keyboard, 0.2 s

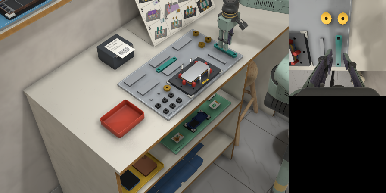R 295 1162 1380, 0 100 0, 69 0 72, 32. Base. Camera 2080, -4 73 68, 100 5 0

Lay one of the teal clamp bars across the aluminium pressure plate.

> d1 f7
